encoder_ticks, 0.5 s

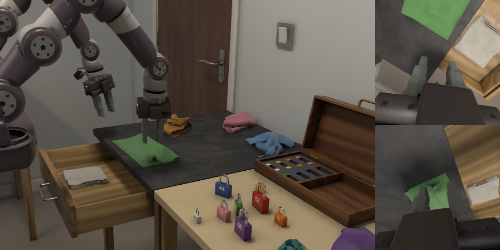R joints 0 39 -8 110 10 40 96, 467 -163 924, -2 11 -99, -97 23 4, 33. L joints -7 21 5 126 -6 16 -58, 424 150 930, 21 0 -98, -92 -34 -20, 35. Torso joints 672. Base. Camera -10 -1277 1363, 45 84 -31, 88 -47 2
2048,2496,1952,3302,2163,2504,3135,33,1968,2288,2103,3477,1983,2234,1391,35,672,0,0,2048

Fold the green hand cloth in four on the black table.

2026,2501,1961,3293,2136,2503,2950,33,1968,2288,2103,3477,1983,2234,1391,35,672,0,0,2048
